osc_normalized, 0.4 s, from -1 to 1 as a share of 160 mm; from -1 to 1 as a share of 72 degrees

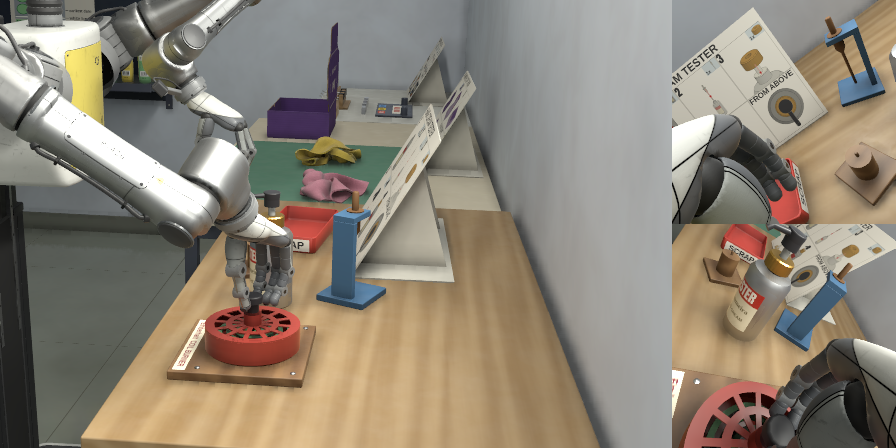R 501 -466 94, -1 -1 -100, 51 86 -1, 23, tips 15 31 134, 25 70 136, 7 69 135, -11 65 131. L 384 -3 173, 0 0 -100, -100 0 0, 33, tips 15 -26 134, 25 -75 135, 6 -75 135, -11 -76 132. Base. Camera 657 -1695 577, -3 96 -29, 100 4 3

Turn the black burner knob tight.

[0.000, 0.009, -0.003, 0.002, 0.000, 0.342, 0.50, -0.002, -0.047, 0.008, 0.004, 0.028, 0.003, -0.001, 0.020, -0.003, 0.000, 0.013, 0.000, 0.003, 0.001, -0.001, 0.000, 0.000, 0.000, 0.36, 0.000, 0.000, 0.000, 0.000, 0.000, 0.000, 0.000, 0.000, 0.000, 0.000, 0.000, 0.000, 0.000, 0.000, 0.000]
